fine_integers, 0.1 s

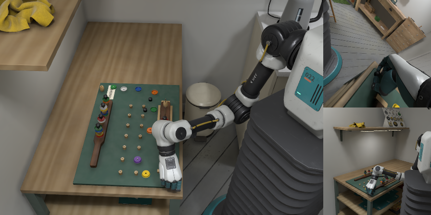R 397 -178 9, 0 0 -100, 33 94 0, 7, tips 17 30 107, 18 61 108, 7 43 74, -10 40 66, -21 39 59. Base. Camera 769 324 1048, -37 -60 -71, -85 53 0
39697,-17850,875,-5229,-30967,-73,685,1713,3014,10665,1792,6065,10830,661,4334,7420,-961,4027,6559,-2092,3900,5927,0,0,0

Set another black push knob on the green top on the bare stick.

39691,-17871,843,-5228,-30966,-64,0,1813,3614,10365,1892,5565,10530,661,4334,7120,-961,4027,6259,-2091,3900,5627,1,-6,0
